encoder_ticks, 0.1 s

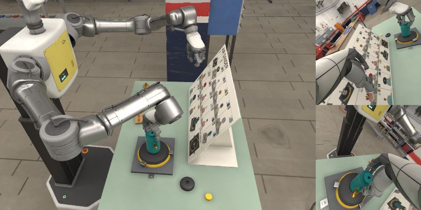R joints 70 63 -64 96 126 -86 -84, 577 -246 145, 0 0 -100, -64 77 0, 51, tips 13 17 134, 26 84 135, 7 85 135, -11 44 65. L joints 66 44 -37 92 79 -79 -5, 731 139 254, 0 0 -100, -54 84 0, 15, tips 16 -29 122, 18 -72 124, 7 -47 80, -11 -44 71. Torso joints 776. Base. Camera 729 -917 910, -13 74 -66, 99 14 -4
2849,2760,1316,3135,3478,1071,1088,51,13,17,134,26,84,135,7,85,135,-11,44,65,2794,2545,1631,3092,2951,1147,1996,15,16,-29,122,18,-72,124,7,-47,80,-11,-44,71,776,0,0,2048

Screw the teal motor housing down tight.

2841,2772,1321,3144,3480,1097,1114,37,14,34,132,25,75,134,6,76,133,-11,45,63,2795,2544,1630,3091,2951,1147,1996,14,16,-29,122,18,-72,124,7,-47,80,-11,-44,71,776,0,0,2048
